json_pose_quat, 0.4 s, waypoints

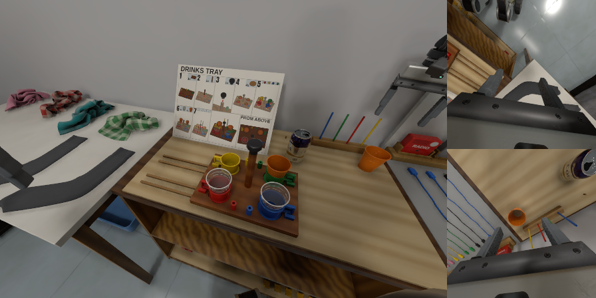R 392 -570 228, 0 1 -100, 78 62 1, 82. L 345 300 243, 0 0 -100, 0 100 0, 75. Base. Head -13 41. Camera 122 -18 444, 73 -16 -66, -22 -98 0
{"right": {"position": [0.392, -0.570, 0.228], "rotation": [0.001, -0.433, -0.901, -0.005], "gripper": 0.082}, "left": {"position": [0.345, 0.300, 0.243], "rotation": [0.001, 0.000, -1.000, 0.001], "gripper": 0.075}, "base": [0.000, 0.000, 0.000], "head": [-0.221, 0.721]}

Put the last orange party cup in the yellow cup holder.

{"right": {"position": [0.394, -0.606, 0.138], "rotation": [-0.002, -0.498, -0.867, 0.000]}, "left": {"position": [0.346, 0.301, 0.243]}}
